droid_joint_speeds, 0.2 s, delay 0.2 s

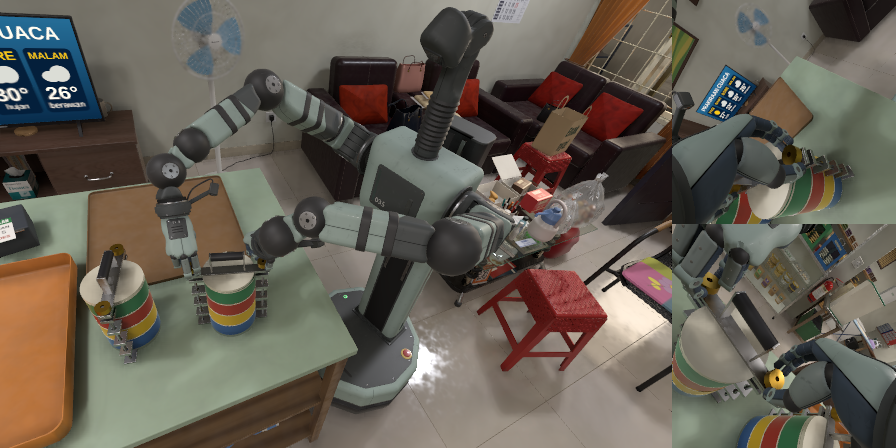R joints 128 24 29 72 5 -50 -75, 603 -160 215, -1 -1 -100, 37 93 -1, 26, tips 12 20 104, 20 58 105, 5 59 105, -9 35 48. L joints 116 9 72 78 40 -43 -100, 476 -82 214, 0 0 -100, 21 98 0, 26, tips 14 -20 104, 20 -59 105, 6 -58 105, -8 -35 48. Torso joints 679. Base. Camera 775 330 810, -59 -45 -67, -71 69 15

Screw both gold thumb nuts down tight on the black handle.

[-0.25, -0.13, 0.06, -0.50, -0.22, -0.55, -0.23, 0.64, 0.000, 0.000, 0.000, 0.001, 0.007, 0.000, 0.000, 0.000, 0.000, 0.000, -0.001, 0.016, 0.03, 0.09, 0.06, 0.28, 0.06, 0.48, 0.54, 0.64, -0.006, 0.003, 0.000, 0.000, 0.000, 0.000, 0.000, -0.006, 0.000, 0.000, 0.004, 0.015, 0.000, 0.000, 0.000, 0.00]
